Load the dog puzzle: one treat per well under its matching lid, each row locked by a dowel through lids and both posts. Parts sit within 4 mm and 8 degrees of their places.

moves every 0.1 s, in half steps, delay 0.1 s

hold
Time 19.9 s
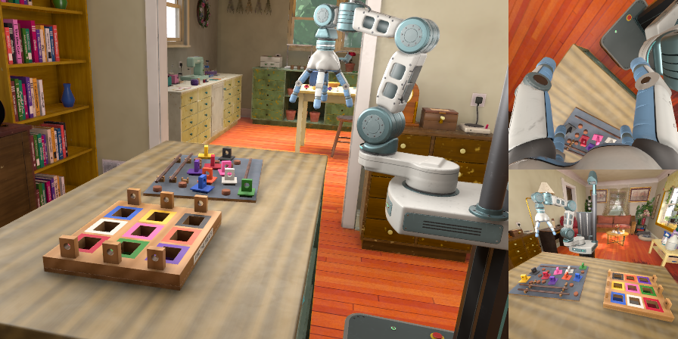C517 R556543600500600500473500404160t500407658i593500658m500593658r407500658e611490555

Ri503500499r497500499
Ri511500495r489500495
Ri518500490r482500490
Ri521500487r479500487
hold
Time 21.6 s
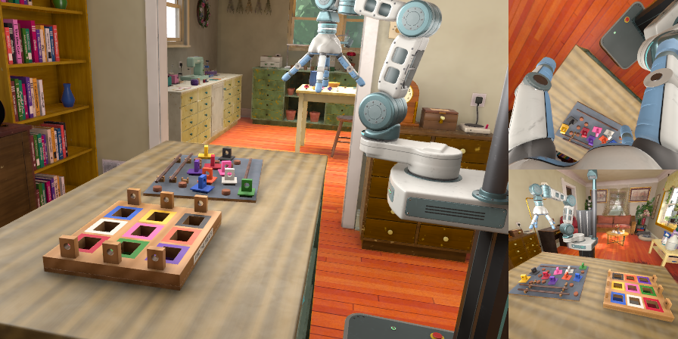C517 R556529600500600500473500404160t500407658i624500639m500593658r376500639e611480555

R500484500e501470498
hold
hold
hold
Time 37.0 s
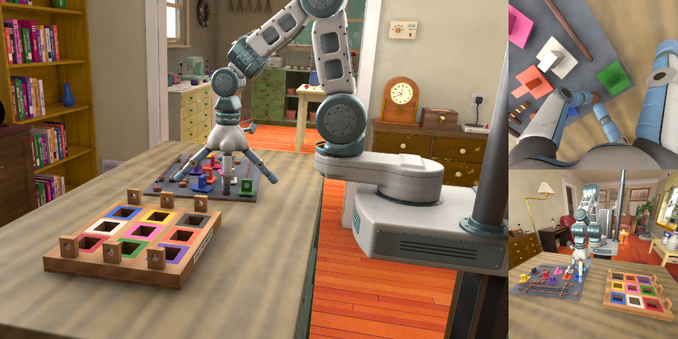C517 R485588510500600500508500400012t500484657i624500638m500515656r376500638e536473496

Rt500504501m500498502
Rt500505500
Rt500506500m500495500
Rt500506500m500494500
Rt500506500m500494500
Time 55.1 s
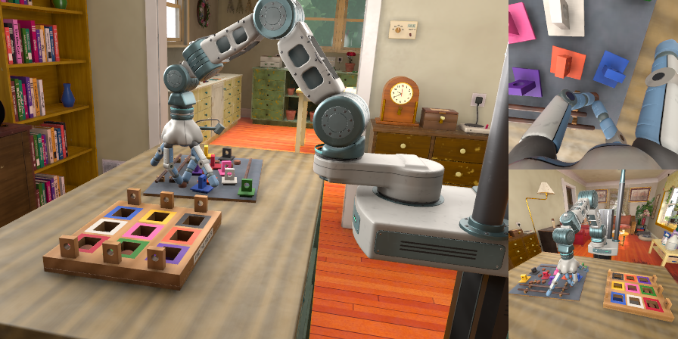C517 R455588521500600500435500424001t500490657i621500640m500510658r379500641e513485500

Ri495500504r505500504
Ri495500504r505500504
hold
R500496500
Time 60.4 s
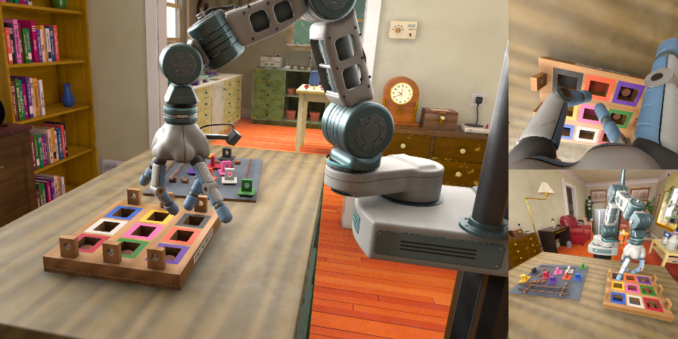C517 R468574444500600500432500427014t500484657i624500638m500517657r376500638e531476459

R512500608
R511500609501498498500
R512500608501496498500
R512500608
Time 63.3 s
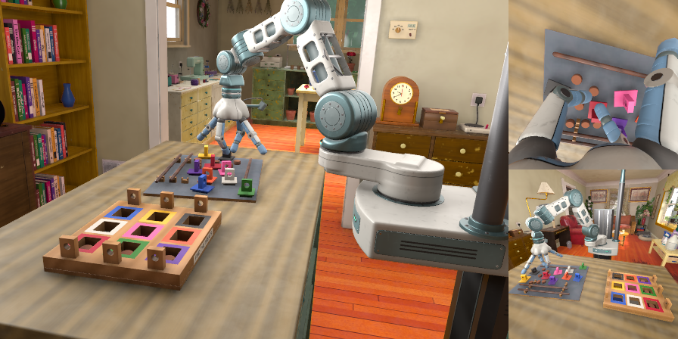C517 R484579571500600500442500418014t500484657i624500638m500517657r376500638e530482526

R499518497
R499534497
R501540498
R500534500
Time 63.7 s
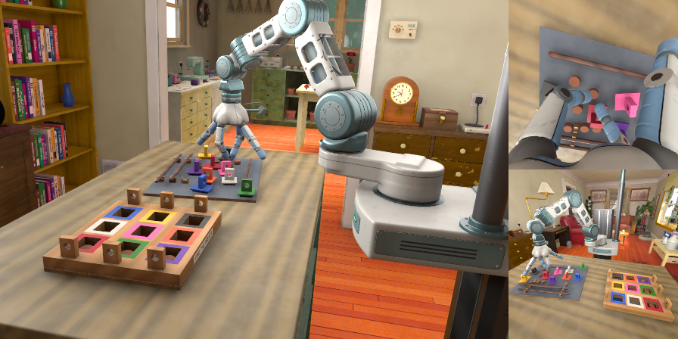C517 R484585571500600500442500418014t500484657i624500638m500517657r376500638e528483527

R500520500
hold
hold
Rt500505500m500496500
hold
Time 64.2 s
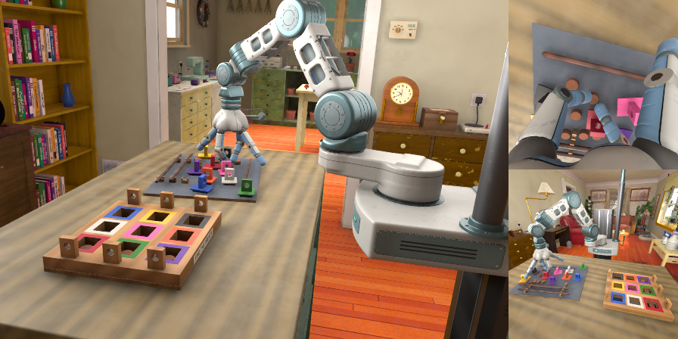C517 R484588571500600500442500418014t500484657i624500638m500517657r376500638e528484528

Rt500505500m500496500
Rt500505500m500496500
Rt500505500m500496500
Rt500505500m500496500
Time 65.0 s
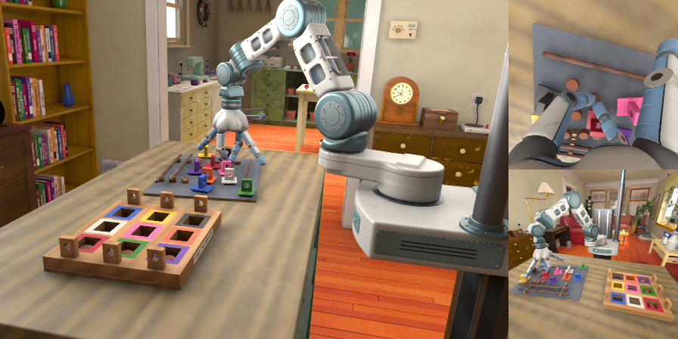C517 R484588571500600500442500418001t500491657i623500639m500511657r377500639e528484528

Ri494500505r506500505
R500498500i493500505r507500505
R500484500i493500505r507500505
R498466496i494500505r506500505
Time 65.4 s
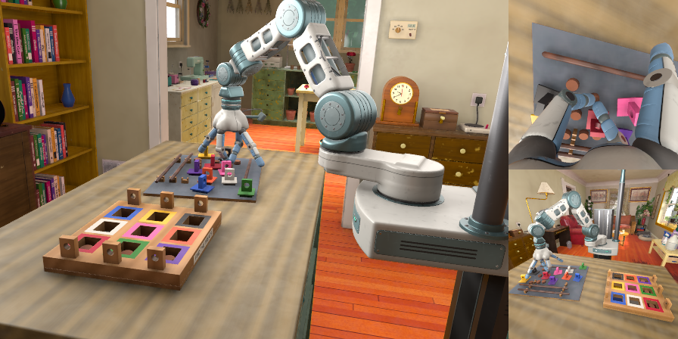C517 R484587571500600500442500418001t500491657i616500645m500511657r384500645e528484528

R492446481i495500504r505500503
R485436463
R474442438500502500500i501500499r501500500e504482446
R467456419r501500501e498484441
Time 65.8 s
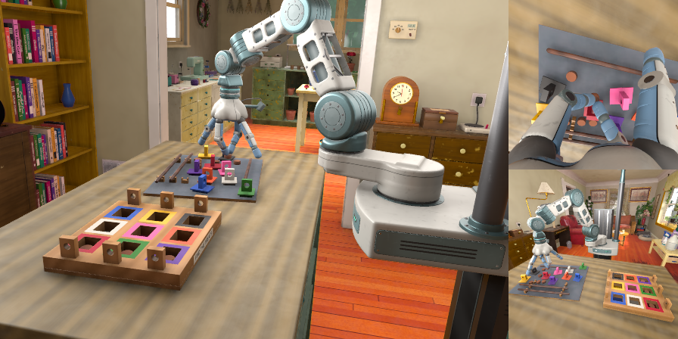C517 R482576566500600501442500419001t500491657i610500649m500511657r390500649e530480520

R461474406498504499500i501500499e494488440
R461488402i499500501r501500501
R459496401498504499500
R457498400500504500500
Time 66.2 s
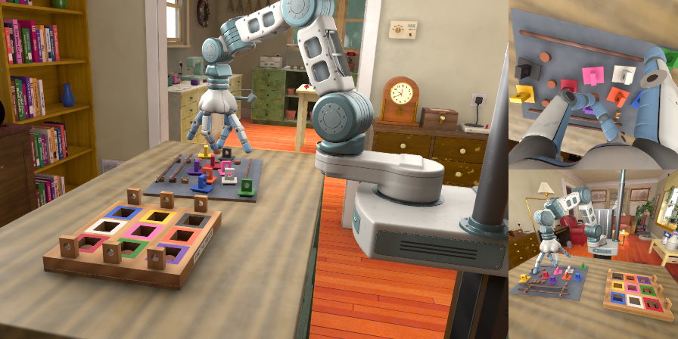C517 R473571546500600500440500420001t500492657i611500648m500511657r391500650e528478508

R457500400i502500498
R457500400499502502500i504500497
R459500401497504501500
R459500401498504499500i499500501
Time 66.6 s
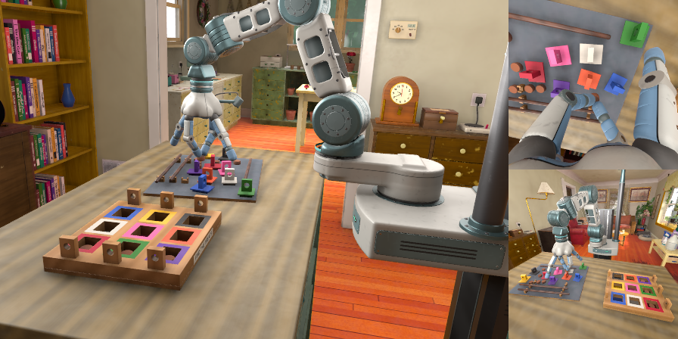C517 R465571527500600500438500421000t500492657i612500648m500511657r391500650e526477500

R459500401500504500500i498500501
R459500401i499500500
R459500401499502502500
R459500401500504500500i498500501
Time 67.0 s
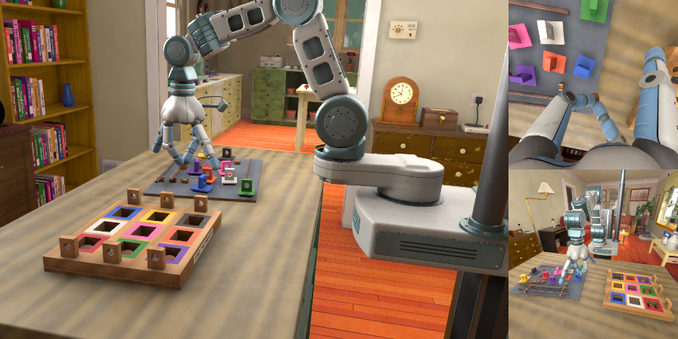C517 R455571503500600500436500423000t500492657i612500648m500511657r391500650e520479488

R457500400500504500500
R458500398
R459500401497502501500
R459500401499504502500
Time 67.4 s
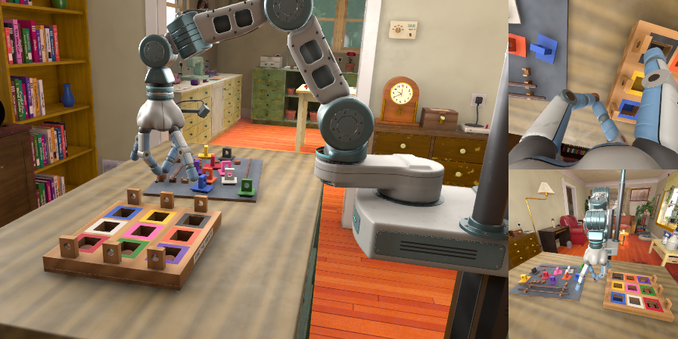C517 R447571481500600500434500425000t500492657i611500648m500511657r391500650e514482478

R459500401499504502500
R457500400500504500500
R458504403500504500500
R460512404
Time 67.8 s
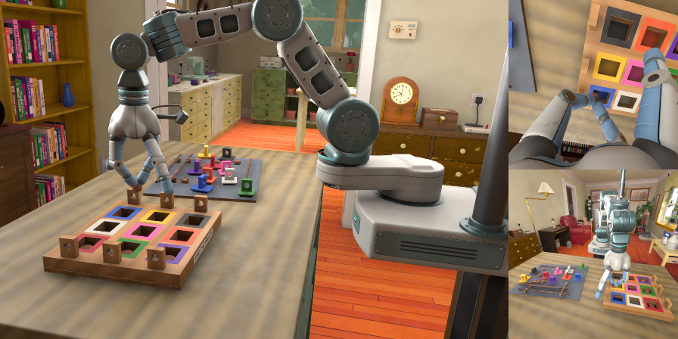C517 R438571460500600500431500427000t500492657i610500649m500511657r391500650e506489467

R467524415499502502500
R473534432
R481536461499502502500
R491532483
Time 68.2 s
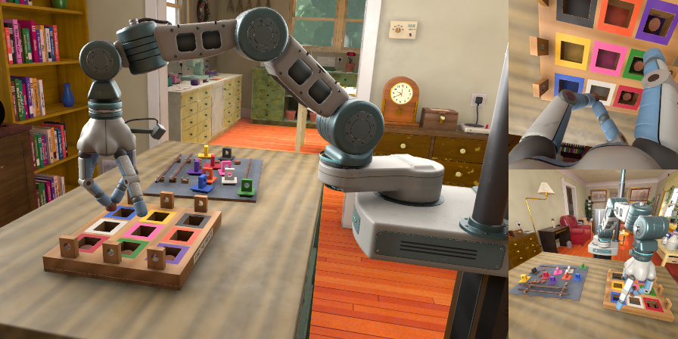C517 R431576444500600500430500428000t500492657i610500649m500511657r391500650e499498459

R498518496
R500506500
hold
hold
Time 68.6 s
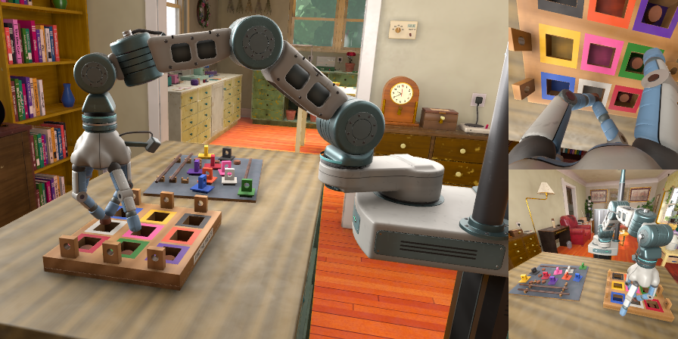C517 R430580442500600500430500429000t500492657i610500649m500511657r391500650e499499459

hold
hold
R500514500
R500530500
R500536500
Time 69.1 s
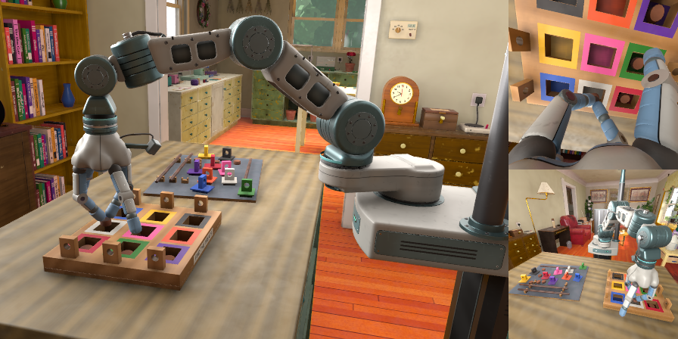C517 R430583443500600500430500429000t500492657i610500649m500511657r391500650e498500459

R502530501i499500501
R502518501t500501500i503500498m500497499r496500497
Rt500498501i509500493m500499500r489500492
Rt500496501i513500490m500501501r486500489
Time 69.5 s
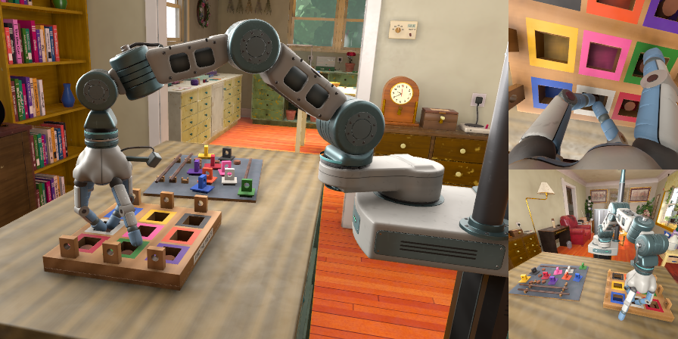C517 R430587443500600500430500429000t500491657i611500648m500511657r389500649e498501458

Rm500502500r488500491
Ri507500494
hold
R500496500t500496500m500505500
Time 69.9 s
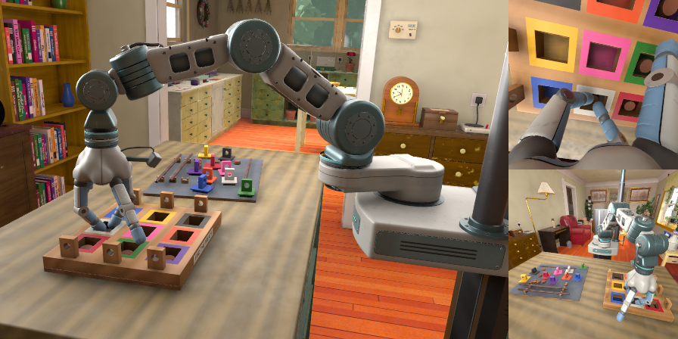C517 R430587443500600500430500429005t500488658i624500638m500512657r376500638e498501458

R500482500
R503466507
R511450528
R520444552
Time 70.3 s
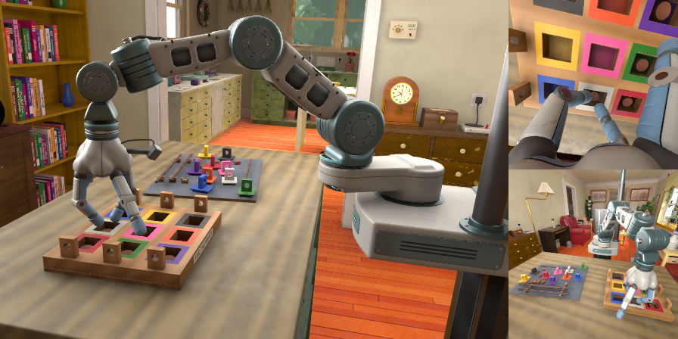C517 R431581445499600500430499428013t500484658i624500638m500517657r376500638e500497460

R533456578
R541474595e539454544
R543488603e538460546
R545496604
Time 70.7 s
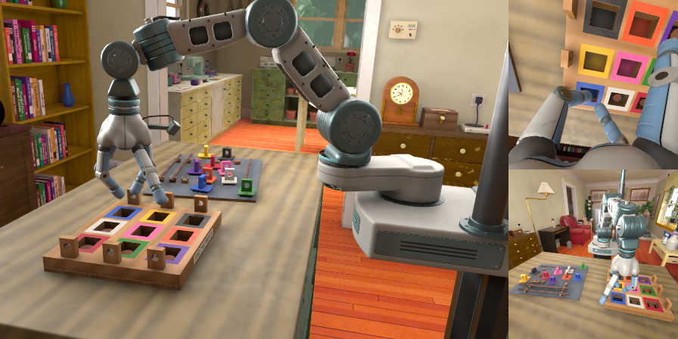C517 R439574463499600500430499429014t500484658i624500638m500517657r376500638e508487470

R544500606501500498500
R544500606
R543498603
R543498603
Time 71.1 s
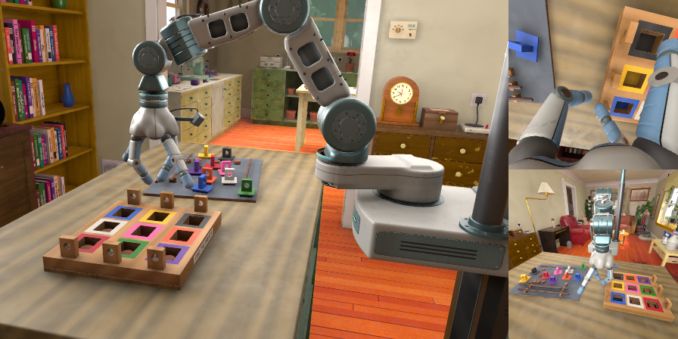C517 R449574486499600500430499428014t500484658i624500638m500517657r376500638e516481481

R545500604
R545500604
R545500604
R543500603
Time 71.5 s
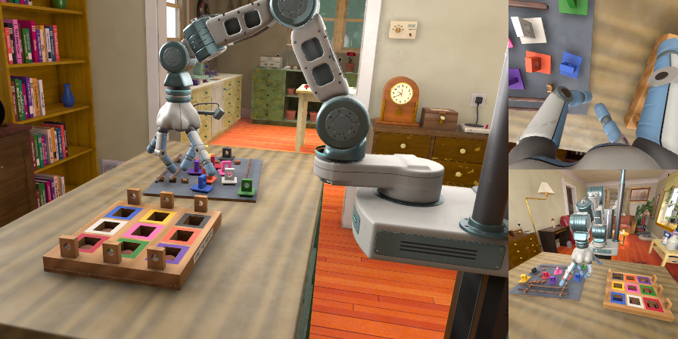C517 R458574508499600500430499428014t500484658i624500638m500517657r376500638e522478491

R543500603
R544500606
R544500606
R543500603500498500500
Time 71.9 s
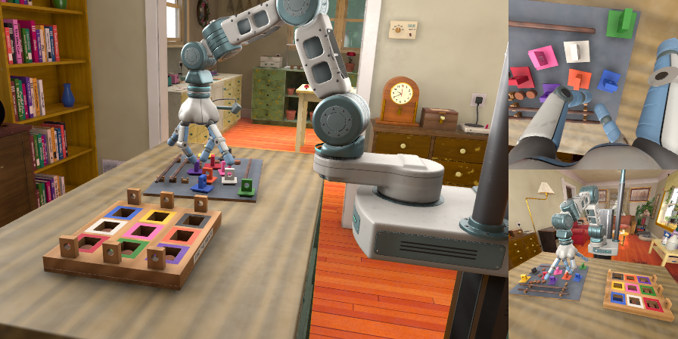C517 R468574530500600500430499428014t500484658i624500638m500517657r376500638e526478502

R543500603
R545500604
R545500604
R543500603
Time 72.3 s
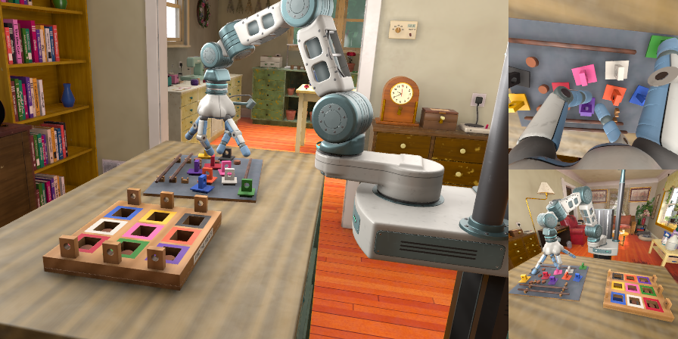C517 R477574552500600499431499428014t500484658i624500638m500517657r376500638e530478514

R543500603
R543500603
R539508594
R533516581
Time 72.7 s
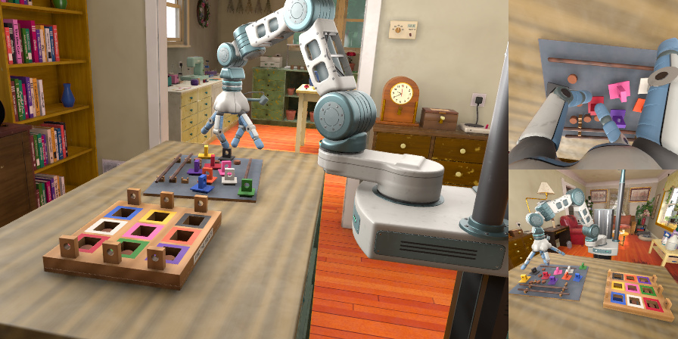C517 R486575574500600499431499428014t500484658i624500638m500517657r376500638e532481526

R522524553
R512526526
R503518507
hold
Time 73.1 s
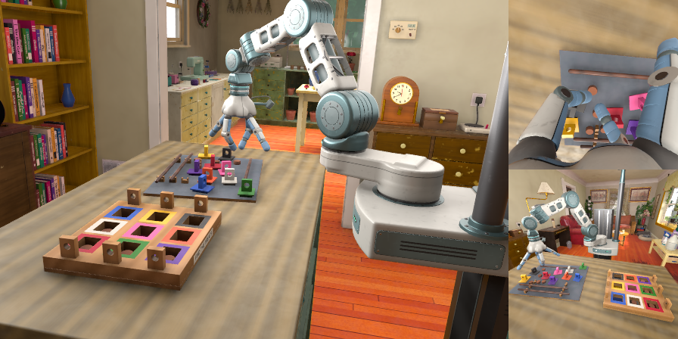C517 R489579581500600499431499428014t500484658i624500638m500517657r376500638e532484532

R500500500
R500500500
R500502500
R500516500
R500532500
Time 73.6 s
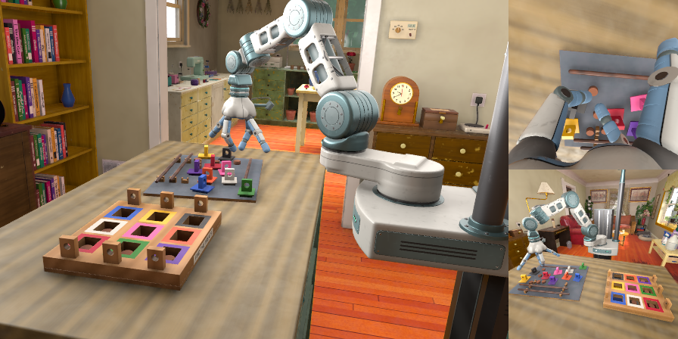C517 R489581581500600500431499428014t500484658i624500638m500517657r376500638e532484532

R500540500
R500536500
R500520500
hold
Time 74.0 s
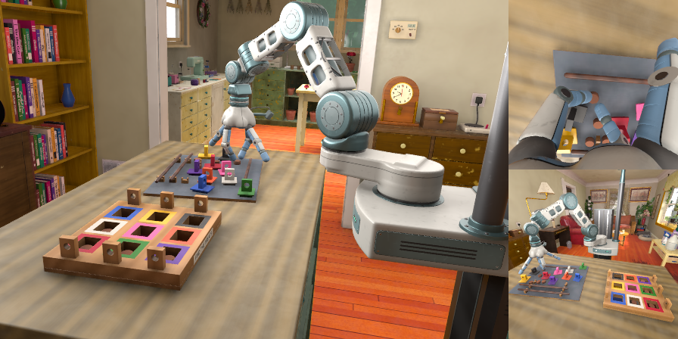C517 R489588581500600500431499428014t500484658i624500638m500517657r376500638e530486535

hold
Rt500505500m500496500
hold
Rt500506500m500496500
Rt500506500m500495500
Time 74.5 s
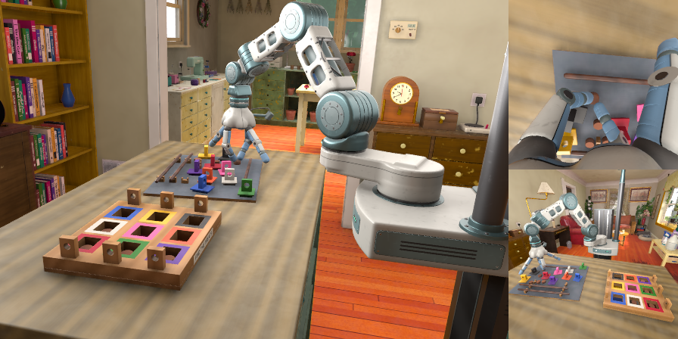C517 R489588581500600500431500428006t500489658i624500638m500513657r376500638e530486534

Rt500506500
Rm500495500
Rt500503498i499500501m500497498
Rt500504497i495500504m500494496r503500503
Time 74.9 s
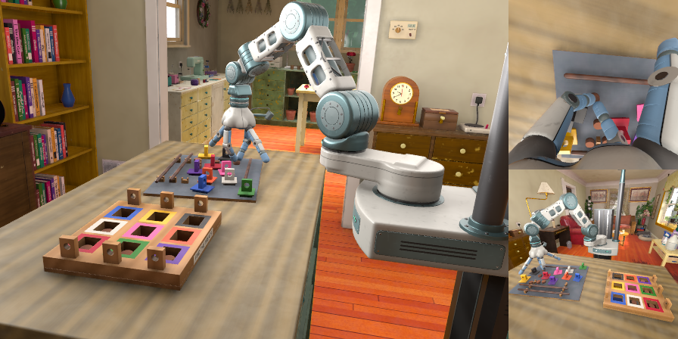C517 R489587581500600500431500428001t500492659i624500638m500512659r376500638e530486534

Ri494500505r505500505
Ri493500506r506500505
Ri495500504r505500504
R500498500i495500504r504500503
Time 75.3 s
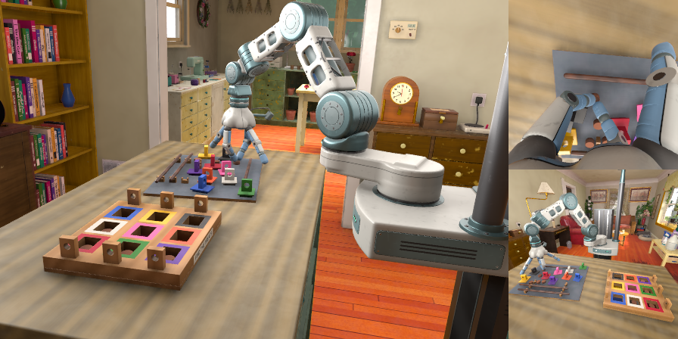C517 R489588581500600500431500428000t500492658i618500643m500512657r381500643e530486534

R499484497i494500505r506500504
R499464495i494500504r506500504
R493444477i495500504r506500504
R489434456e508474449
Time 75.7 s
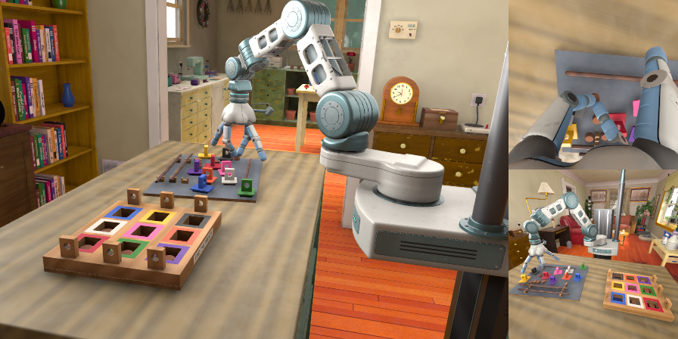C517 R489581580499600500431499428000t500493658i611500648m500511657r388500647e532483531

R480442428
R474458407i501500499r502500501
R471476396
R470490391
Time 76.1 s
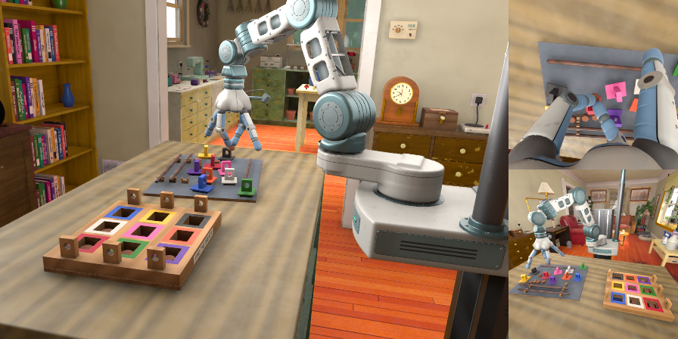C517 R484571561499600500431500428000t500493657i611500649m500511657r391500649e533478516

R468498390i499500500
R470500391
R470500391
R470500391
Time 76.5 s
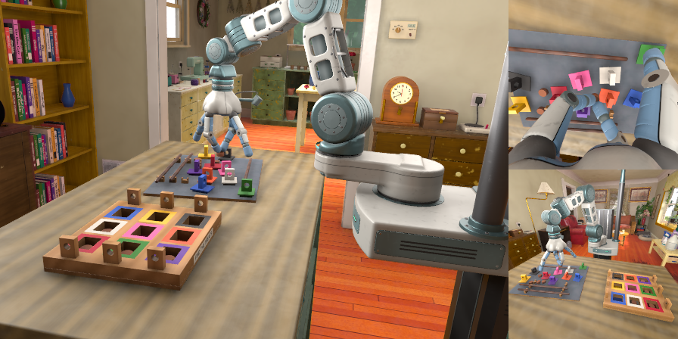C517 R477571538499600500431500428000t500493657i610500649m500511657r391500649e533475503

R470500391
R470500391
R470498391
R470500391
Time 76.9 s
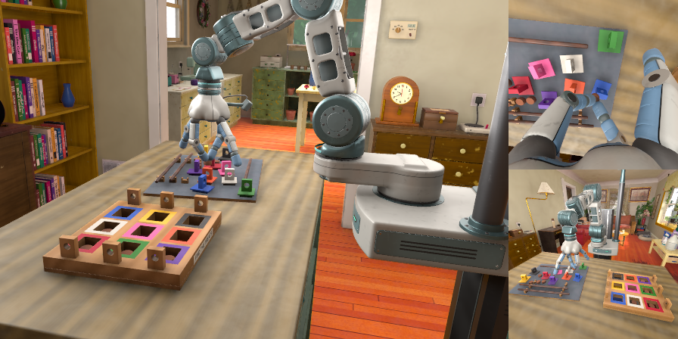C517 R471571515500600500431500428000t500493657i610500649m500511657r391500649e532474492

R470500391
R469500393500502500500
R469500393
R470500391
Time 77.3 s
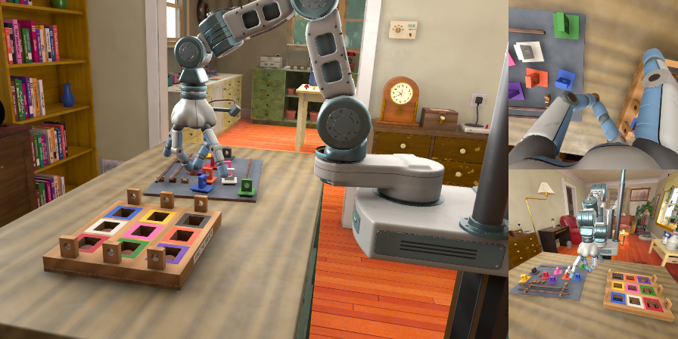C517 R464571491500600501430500429000t500493657i610500649m500511657r391500649e529475482

R470500391
R470500391
R470500391
R470500391
